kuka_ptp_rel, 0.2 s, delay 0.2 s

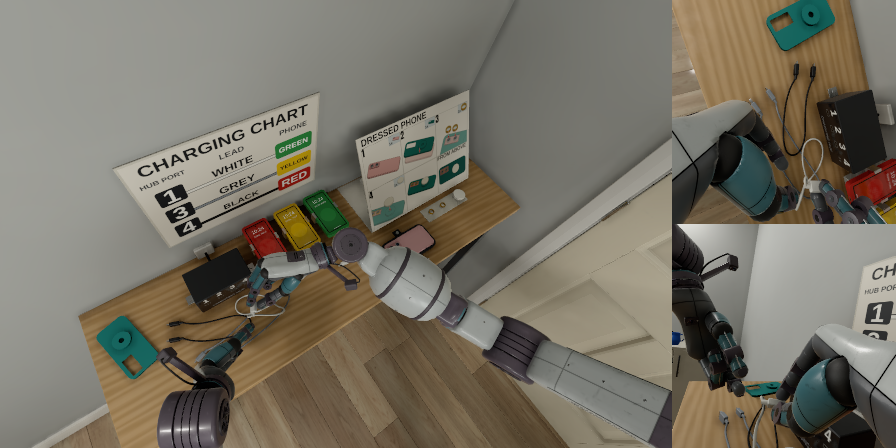R joints 47 5 -29 72 85 -53 -40, 756 184 121, -5 71 -71, 52 62 58, 0, tips 22 44 153, 25 69 156, 9 55 81. L joints 37 48 -26 106 60 -74 133, 704 249 130, 39 -81 -44, -14 -53 84, 12, tips 21 -36 153, 23 -81 155, 9 -54 93. Torso joints 549. Base. Camera 481 244 926, 36 -36 -86, -58 -81 9

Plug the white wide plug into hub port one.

R: PTP_REL {A1 0.02, A2 -0.03, A3 -0.04, A4 -0.01, A5 -0.06, A6 0.03, A7 0.04}
L: PTP_REL {A1 -0.41, A2 -2.44, A3 -0.94, A4 0.67, A5 -7.66, A6 1.58, A7 4.64}
L: GRIP(11.7)
